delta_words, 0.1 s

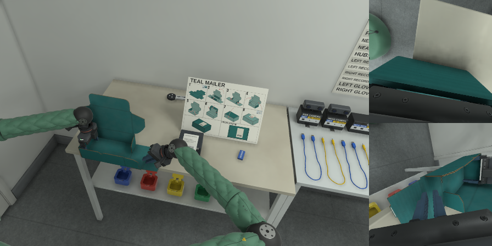R -135 1050 838, -72 67 20, -66 -75 12, 12. L -427 1076 939, 0 100 0, 21 0 98, 100. Base. Camera 1891, 3 69 72, 100 -5 0

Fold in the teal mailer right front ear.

R left 18 down 3 near 48 tipnear 2 ccw 1 L down 12 tipaway 0 B500500500
